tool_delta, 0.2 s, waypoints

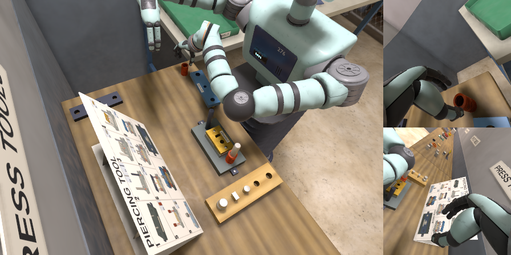R -65 408 521, 0 100 0, 13 0 -99, 40, tips 13 13 105, 20 65 105, 5 65 106. L 29 665 744, 0 100 0, 79 0 -61, 46, tips 13 -10 105, 20 -69 105, 5 -69 105. Base. Camera 741, 7 85 53, 100 -9 0

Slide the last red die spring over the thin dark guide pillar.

R501502501500500500501t500500500i500500500m500500500 L499502501500500500501t500500500i500500500m500499500
